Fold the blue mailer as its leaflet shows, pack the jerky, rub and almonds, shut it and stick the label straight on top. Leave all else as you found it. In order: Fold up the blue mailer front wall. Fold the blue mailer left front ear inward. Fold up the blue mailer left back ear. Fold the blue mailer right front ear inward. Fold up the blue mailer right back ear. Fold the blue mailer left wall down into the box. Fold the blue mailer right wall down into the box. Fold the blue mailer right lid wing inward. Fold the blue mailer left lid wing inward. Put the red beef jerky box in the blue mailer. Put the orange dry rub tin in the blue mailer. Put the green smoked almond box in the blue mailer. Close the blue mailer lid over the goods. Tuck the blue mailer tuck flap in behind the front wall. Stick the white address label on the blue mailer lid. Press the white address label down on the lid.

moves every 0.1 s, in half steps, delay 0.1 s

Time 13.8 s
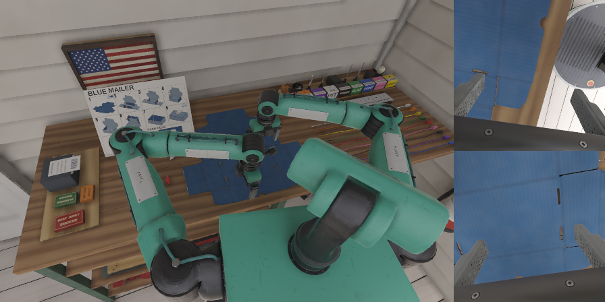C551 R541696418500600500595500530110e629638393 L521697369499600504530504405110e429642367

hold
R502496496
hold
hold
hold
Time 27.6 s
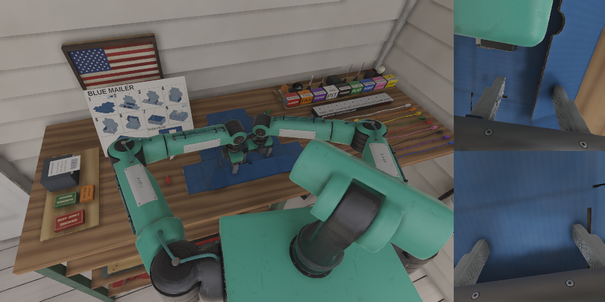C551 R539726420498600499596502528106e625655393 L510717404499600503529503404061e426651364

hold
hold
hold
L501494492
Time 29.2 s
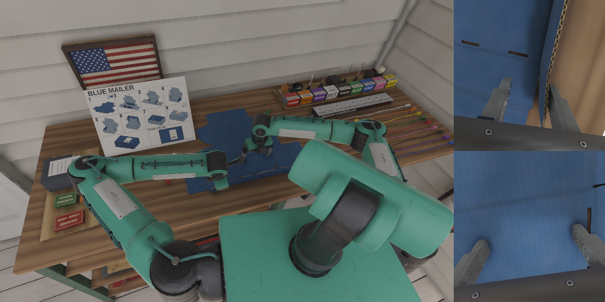C551 R539726420498600499596502528106e625655393 L494715380507595532527529408045e400652341

L474502535500500497500
L487500558484500495500
L501500570471500492500
L522502574463500488500e539488551
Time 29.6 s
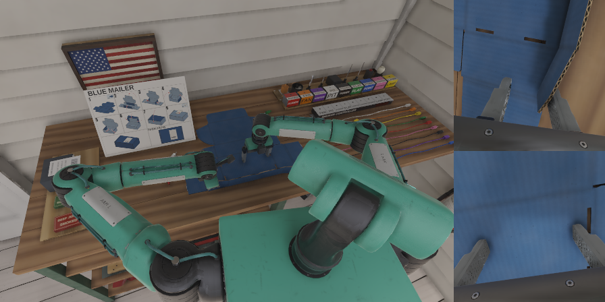C551 R539726420498600499596502528106e625655393 L489715388510596528528524407045e399650340

L542502568463500488500
L560508552463500488500
L573516532463500488500
L577522509464500490500
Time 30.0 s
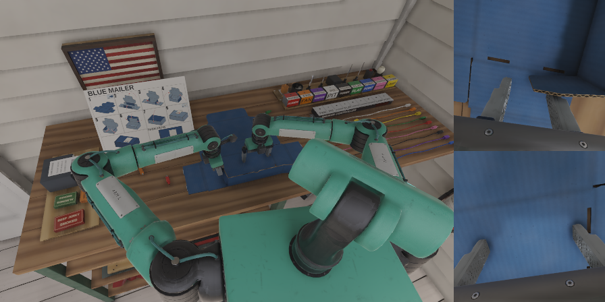C551 R539726420498600499596502528106e625654393 L499717400518598500528495404045e412652354

L573526487470500490500
L562526470481500492500
L545520463
L523512475e510502507
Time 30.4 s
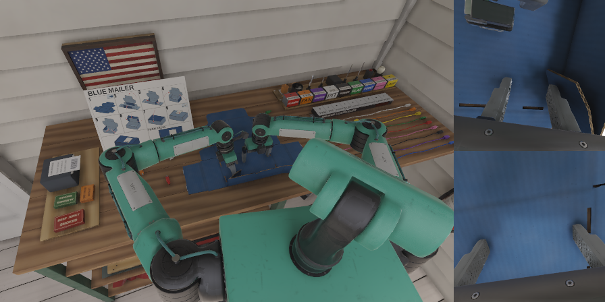C551 R539726420498600499596502528106e625654393 L513721396524596482527476407045e420658360

L507506490500498500500e502494503
Le500500500
L500502500
hold
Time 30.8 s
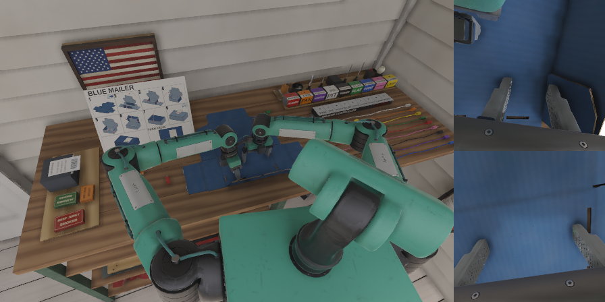C551 R539726420498600499596502528106e625654393 L515722394524595482528476407045e421657360

L497500502
L480492520501500502500
L457482536507500502500
L436476534519500505500
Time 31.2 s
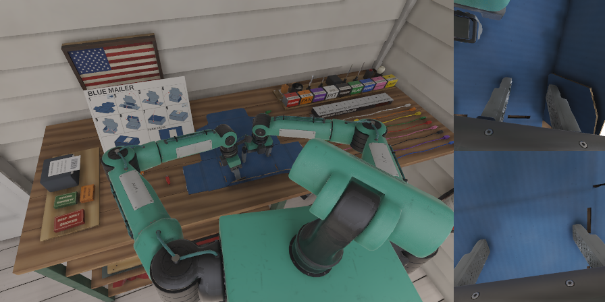C551 R539726420498600499596502528106e625654393 L513721397523596483528477407045e419656359

L425474520529500508500
L428478498533500510500
L438484485530500510497e445474451
L452492484522494509500
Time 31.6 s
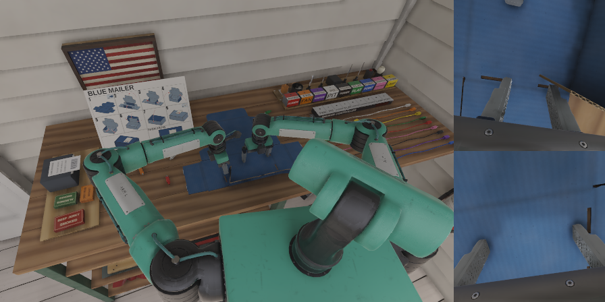C551 R539726420498600499596502528106e625654393 L498716399518598503529498404045e407650350

L465498494512486506493
L467504513501466504500
L460508530492446503492
L456508541490432503500
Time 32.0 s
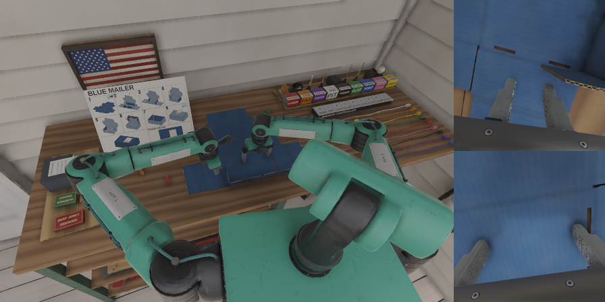C551 R539726420498600499596502528106e625654393 L490716399512599512545505411027e404650346

L454508545487426503491e506498508
L453508547487424503500e513500513
L453508547490424503492e513502513
L453510544490424503500e513502513
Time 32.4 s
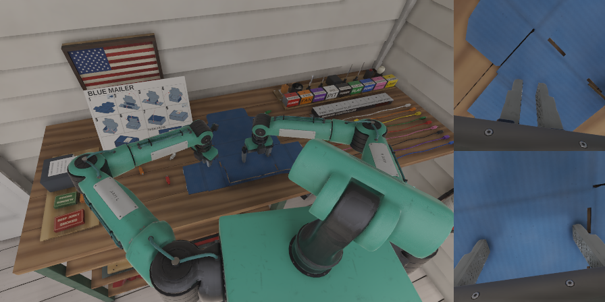C551 R539726420498600499596502528106e625654393 L480717409505600507584500446010e405650348

L453508544490424503490
L456508544490426503500
L462512539490434503500
L474522528494454502500
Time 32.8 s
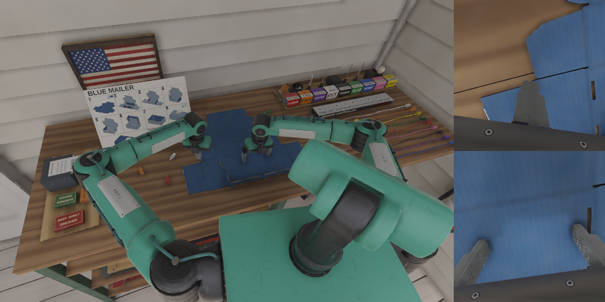C551 R539726420498600499596502528106e625654393 L471719418500600501600500497000e408651351

L487530515497472502500
L496532508
L499524506
L501514502
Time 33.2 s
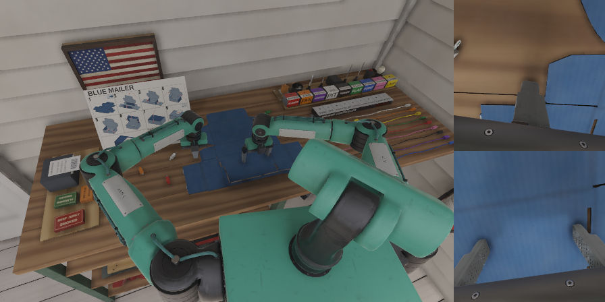C551 R539726420498600499596502528106e625654393 L469725421499600498599502515000e410654352

L500506500500500500500
hold
hold
L506500505
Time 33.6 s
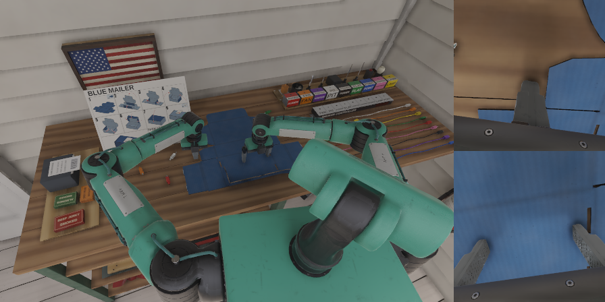C551 R539726420498600499596502528106e625654393 L468726421499600498599502515000e410654352

L512498509e513494513
L516498511
L516500508
L511500504
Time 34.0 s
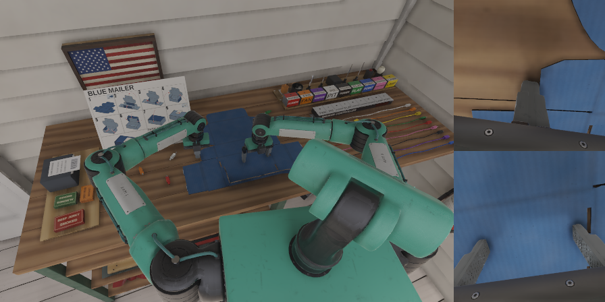C551 R539726420498600499596502528106e625655393 L471725423498600498599502515000e412653354

hold
hold
L506498501502502499500
L504496502507502500500
L504494502517500502500
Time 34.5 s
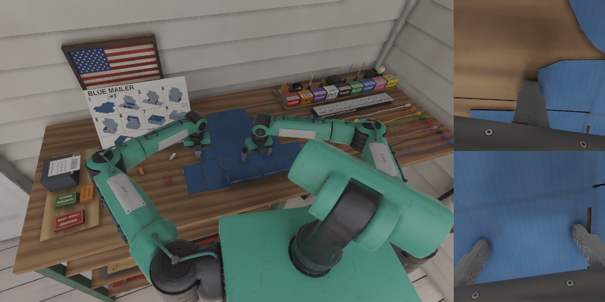C551 R539726420498600499596502528106e625655393 L471725423498600499599502515000e412653354

L505494504527500502500
L507492502534502504500
L507488502535500503500
L515476503527484492500
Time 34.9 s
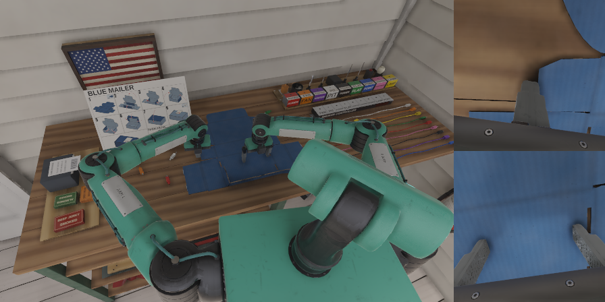C551 R538726420498600499596502528106e625655393 L471724423494598518599503516000e407653349

L522464506513470480500e490494490
L535456509502478473500
L547456515495496474500
L557468519489514486500
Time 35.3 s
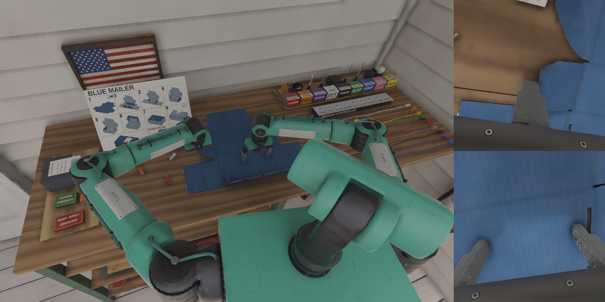C551 R538726420498600499596502528106e625655393 L475716424503597526595489530000e405651348

L567480522483528498500
L566492520482540506500
R505536496 L555496519485546509500
L549506515484548512500
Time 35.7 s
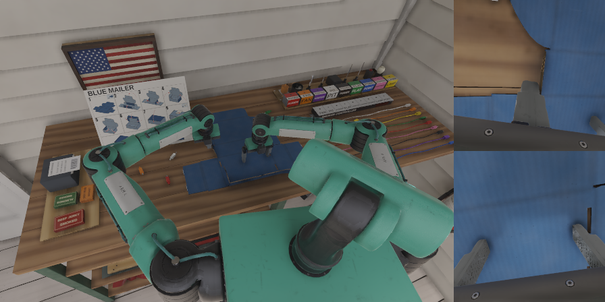C551 R538726420498600499596502528106e625654393 L487712427508599513599491510000e417650358

L548514516484546512500e572496551
L545528516487548513500e571500546
L539540515491550512500
L529548511495548509500
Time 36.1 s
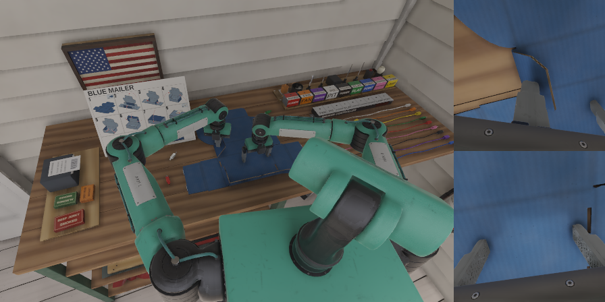C551 R538726420498600499596502528106e625654393 L497716430501600501597499476000e430650367

L519546508498542504500
L508530504500526500500
hold
hold
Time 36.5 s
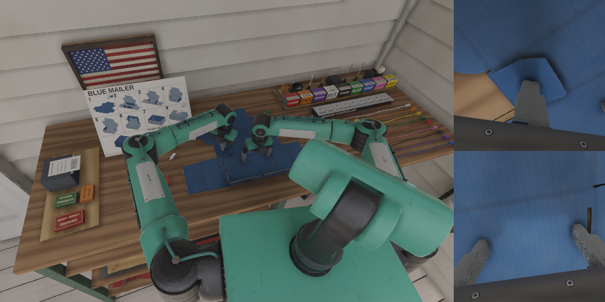C551 R538726420498600499596502528106e625654393 L500723432498600500588501452000e434653369

hold
L498488501500516500500
L497472500500536500500
L485458497500550500500
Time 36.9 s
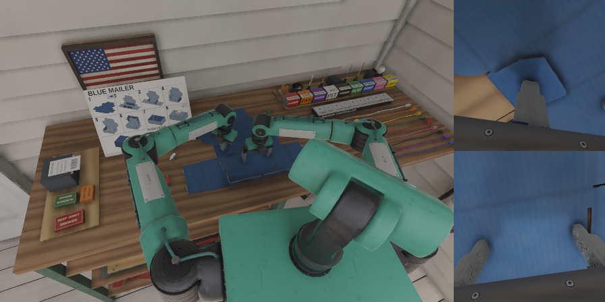C551 R538726420498600499596502528106e625654393 L500722432498600500584501446000e434652369

L472456494498556501500e478472491
L460462490498558501500e468470484
L454472490498558501500
L451484489499556498500
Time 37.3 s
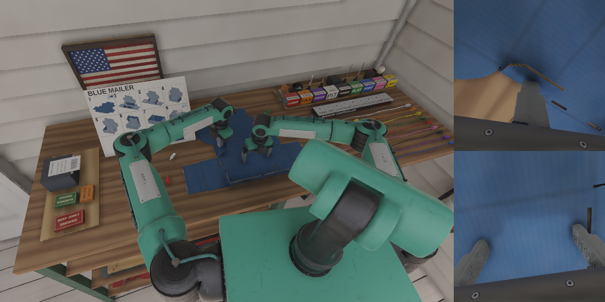C551 R538726420498600499596502528106e625655393 L494713430498600500556501417000e427647366

L454494490499550498510
L464494490498532501508
L477486493498514501526
L489462496500504500500
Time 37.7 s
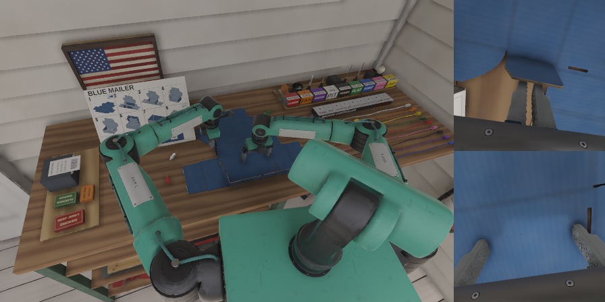C551 R538726420498600499596502528106e625655393 L486711428498600500529500404006e421646362

L499442496500500500540
Re490514500 L519442488500500500524e505468504
L540456480499500498530
L570472464
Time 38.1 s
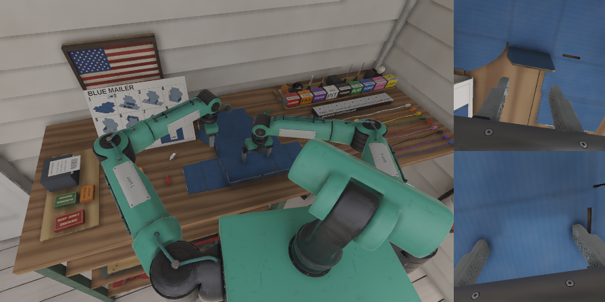C551 R538726420498600499596502528106e625654393 L487700426499600500528500404061e421640362

L597486448497500500530
L611494438496500498500e544494527
L610498430498500497513
L594504415
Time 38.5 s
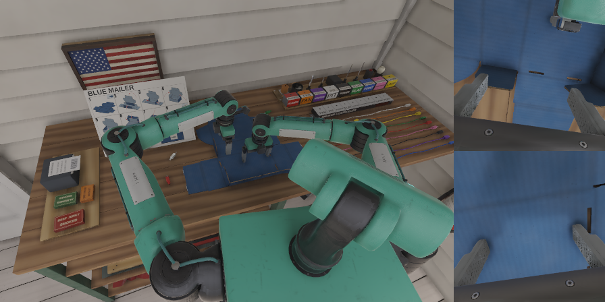C551 R538726420498600499596502528106e625655393 L507697414500600498528499404110e429639367

L571512402499500498500
L550520398
L533526409e501512502
L520540434e501516502
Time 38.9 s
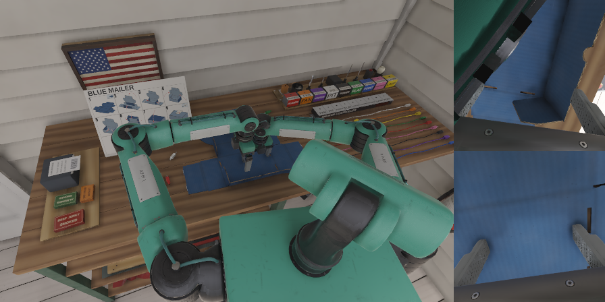C551 R538726420498600499596502528106e625655393 L521700394500600499528499404110e432641368

L511552461
L503558488
L496554505
L491532527
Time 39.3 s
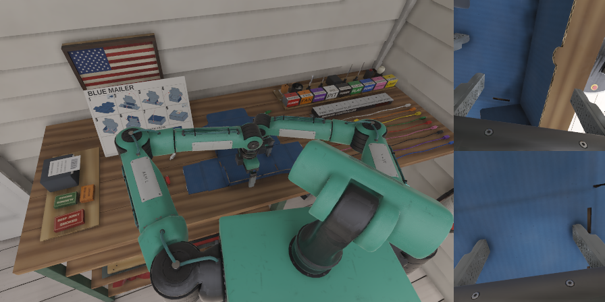C551 R538726420498600499596502528106e625655393 L523710387500600498528498404110e432647369

L486506544
L483494556
L483502553
L488528540
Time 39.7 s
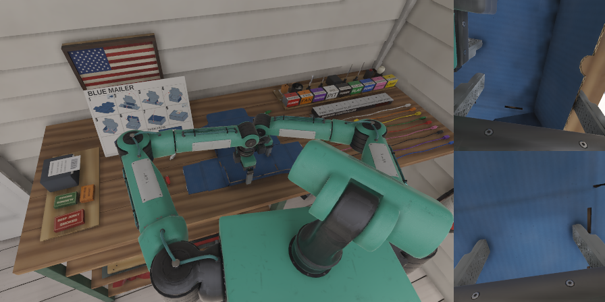C551 R538726420498600499596502528106e625655393 L521712396501600498528498404110e432648368

L493554523e506522501
L497566510
L498562504
L498558501
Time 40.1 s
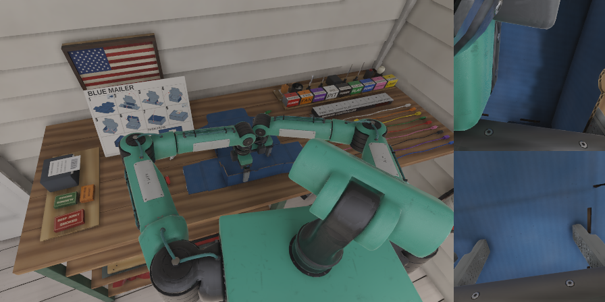C551 R538726420498600499596502528106e625654393 L519723400501600498528498404110e433653368

L500548503
L500546500
L500544500
hold
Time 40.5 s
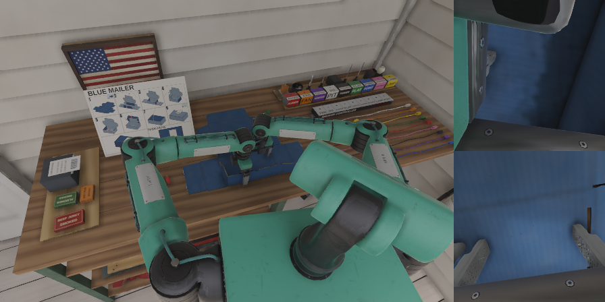C551 R539726420498600500596502528106e625655393 L519725401500600501528501404109e434654368

hold
R508498494
R511460491499498496494
R521420491503484498500e529450498
R534398489504464502489
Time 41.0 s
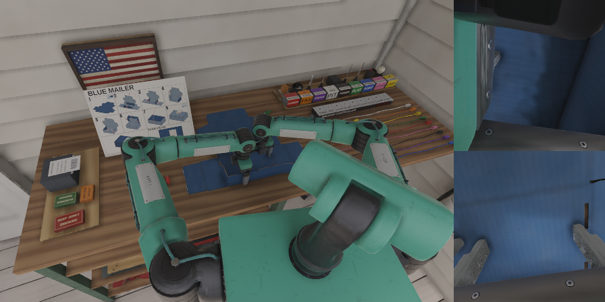C551 R540721419499600500596501529100e628650393 L519725401500600501528501404109e434654368

R546406485505444504500
R554420481504432505495
R555440476506424505500 L500544500
R554460471508424504495
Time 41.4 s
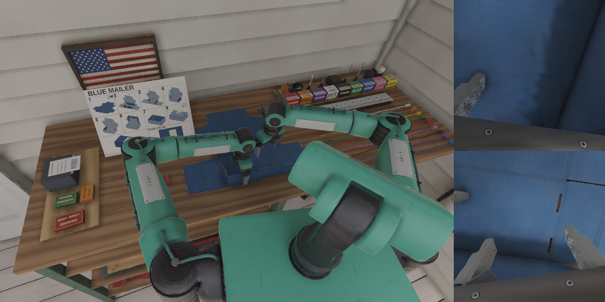C551 R549702415494600503575502566088e642642388 L519725401500600501528501404109e434654369

R554480466510424503500e573488464
R553492464511424501496e569494462
R554500461511422501500e574502456
R551508461511424501496e570506454
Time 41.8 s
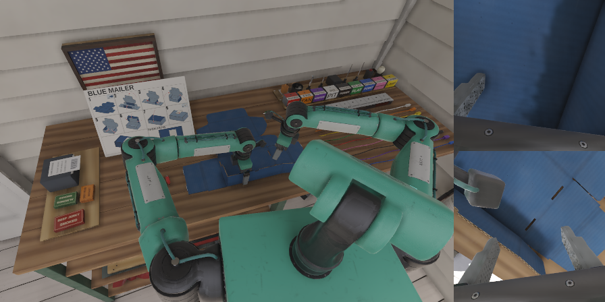C551 R560698407487599508530497595079e657641380 L519725401500600501528501404109e434654368

R549512462511428501500
R544518466511436501500
R530536477508454501500
R519558488504470502500
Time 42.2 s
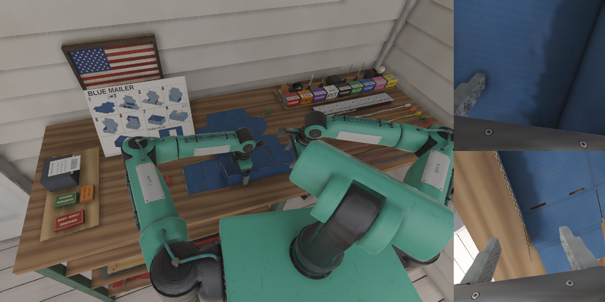C551 R570700399481598509481487597075e669644370 L519725401499600501528501404109e434654369

R508574497500486500500
R504580505500496500493
R505560514
R514534525500500500476
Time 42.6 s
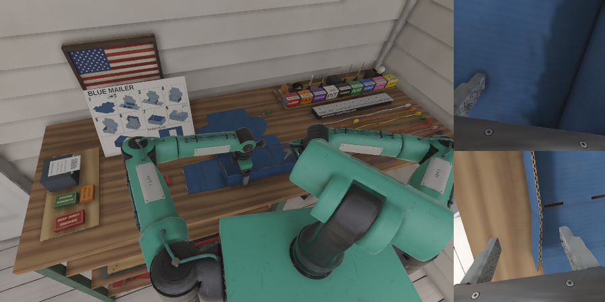C551 R572715398479597509472486595068e671651369 L519725401499600501528501404109e434654369

R517512542499500498500e498494501
R512504559499500498496
R491504567490500497500
R468510567480502493500
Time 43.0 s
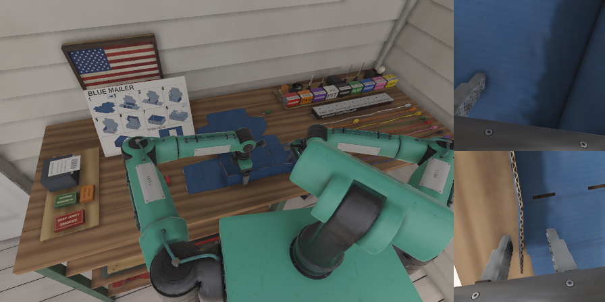C551 R575717407480598508472487595044e668650371 L519725401499600501528501404109e434654368

R445512557475502491500
R426514542474500492500
R420516514474500492500
R417518491474500492500e408508548
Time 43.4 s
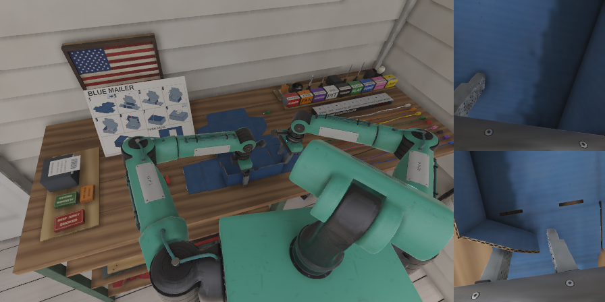C551 R563720417485598489472506596044e649652384 L519725401499600501528501404109e434654369

R429518464475502491500
R444518447480502493500
R467516440488500497500
R483512445
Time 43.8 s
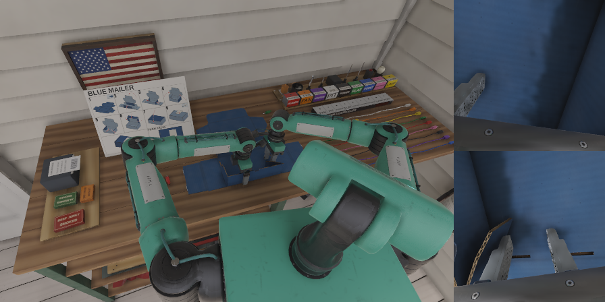C551 R549723408490596473473523594044e638655389 L519725401499600501528501404109e434654369

R496506468
R497506480
hold
hold
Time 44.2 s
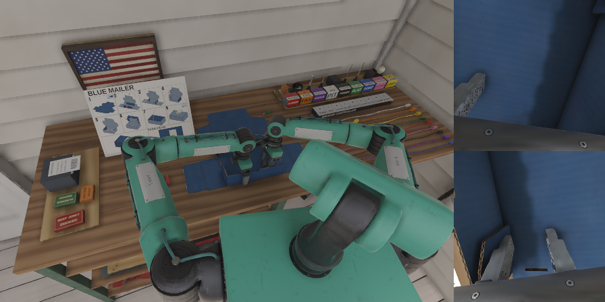C551 R549723404490596473473523594042e639655389 L519725401500600501528501404109e433654369

R505502519498502501500
R514498547500504500500
R536490566510504503500
R553486565518500507500e543478484
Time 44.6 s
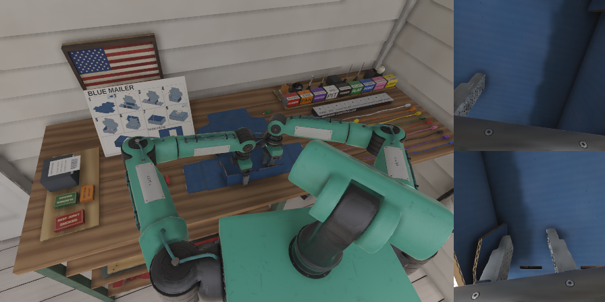C551 R550723410489596474475522594044e640655388 L519725401500600501528501404109e434654369

R562486548520500507500
R562488528520500507500
R551492517515504503500
R537496515510514500491
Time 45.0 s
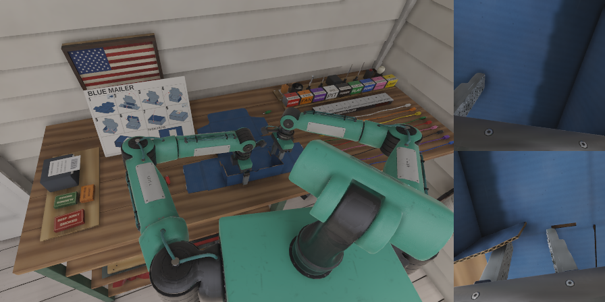C551 R563720417485598489475507596044e652651382 L519725401500600501528501404109e434654368

R523500530505534496500
R515504546502554493488
R512504559500568490500e483492511
R513504563500574490492e478488514
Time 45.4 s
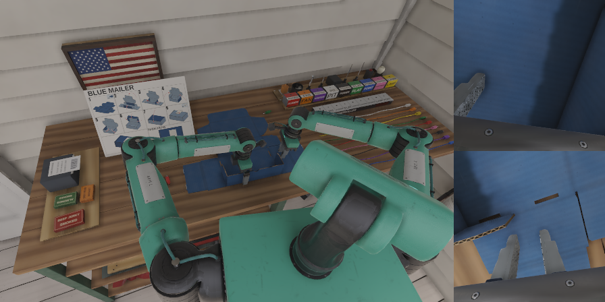C551 R568720424487599496503505600027e652650382 L519725401499600501528501404109e434654368

R516502563498578491500 Le504522499
R518504562498578491491
R516502563499578488500
R515506562499576488491
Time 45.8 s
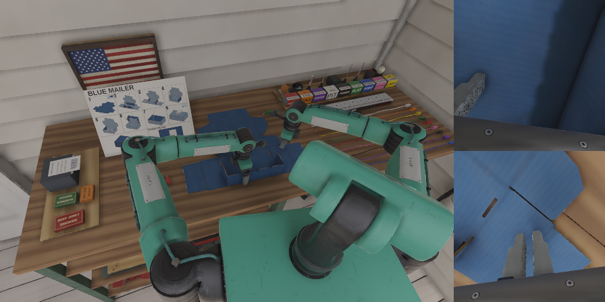C551 R572720437493600499556504583009e646649386 L519725401499600501528501404109e434653369

R515504559500572490500
R513508553501566492500
R508518537501546494500
R503528523500526497500
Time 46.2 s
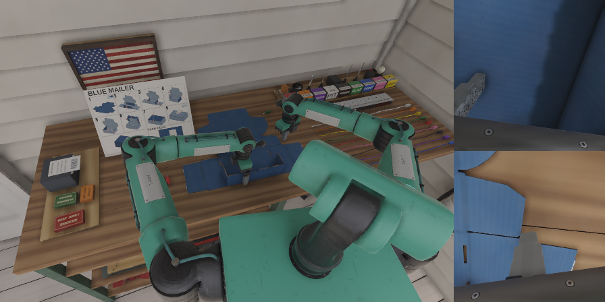C551 R574722448501600499589499546000e639650389 L519725401499600501528501404109e434653369

R500532510499512498500
R499526506e491508502
R500516503e496502501
Re500496500
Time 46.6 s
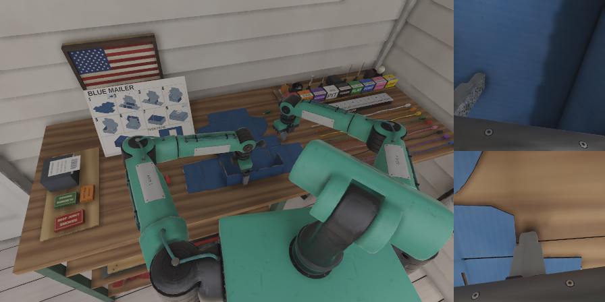C551 R575727450502600498592499539000e637652389 L519725401499600501528501404109e434653369

hold
hold
R500506503
R500510503
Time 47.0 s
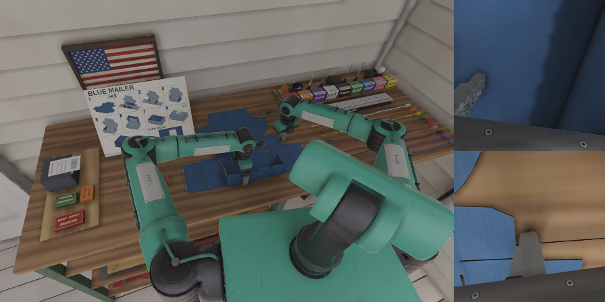C551 R575727450502600499592498539000e637652389 L519725401499600501528501404109e434653369

hold
hold
R495506504
R489502506
R484500505
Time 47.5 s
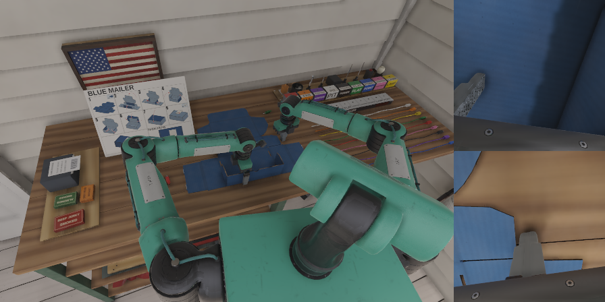C551 R574727450502600499592498539000e637652390 L519725401499600501528501404109e434653369

R483500501
hold
hold
hold
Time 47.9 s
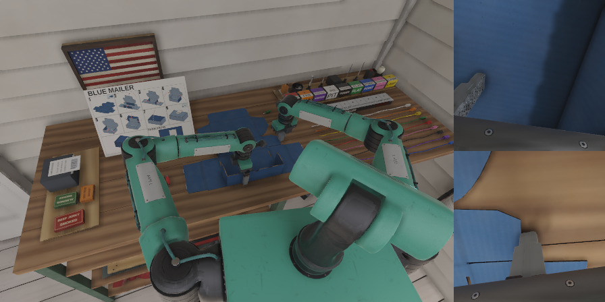C551 R573727450503600499592498538000e635652390 L519725401499600501528501404109e434653369

R493498500501498502500
R493496500505498504500
R493496500515498509500
R493496500525498513500
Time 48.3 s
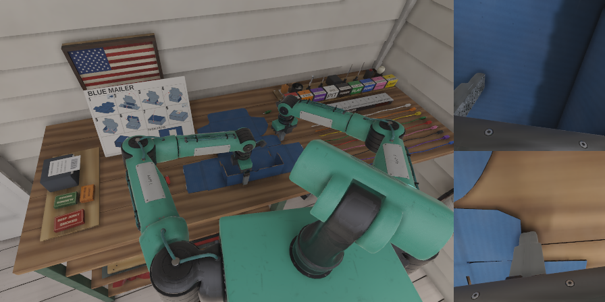C551 R573726450501600504592497539000e638651389 L519725401499600501528501404109e434653369

R492496499531498517500
R490490497529500518500
R484478495516516521500
R477466493501528524500e518496491
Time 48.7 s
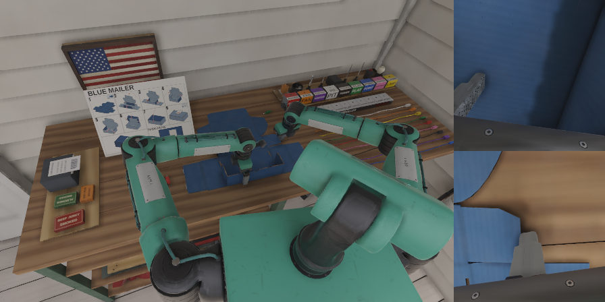C551 R572724450492597523594500534000e648652385 L519725401499600501528501404109e434653369

R464460490488522524500e504488499
R452462487482504519500e486494508
R439470483481486505500e462494519
R433484481484470492500e439492529
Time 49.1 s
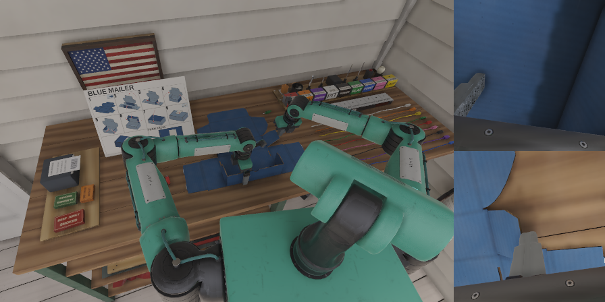C551 R565715448483597515595513527000e646649386 L519725401499600501528502404109e434653369

R435496484488460484500e430488531
R445498487491456482500
R449506489491454482500
R450516488491452479500
